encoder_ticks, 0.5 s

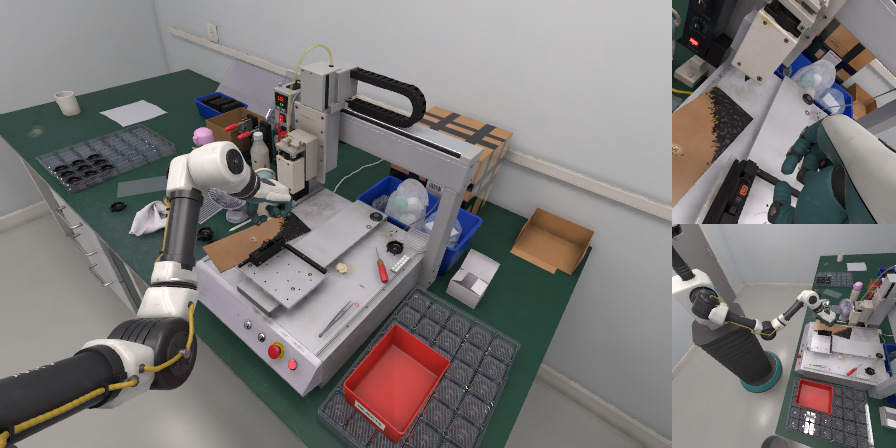R joints 38 17 83 -10 -92 38, 569 -426 293, 0 0 -100, 67 -74 0, 1, tips 17 35 106, 18 59 108, 6 44 74, -10 40 66, -22 39 60. Torso joints 427. Camera -66 -498 827, 75 -9 -65, -8 -100 5
2476,2245,2992,1936,998,2480,1,17,35,106,18,59,108,6,44,74,-10,40,66,-22,39,60,427

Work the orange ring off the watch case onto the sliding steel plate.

2460,2235,2976,1927,1027,2492,1,17,35,107,18,59,108,7,44,75,-10,41,66,-21,39,60,427
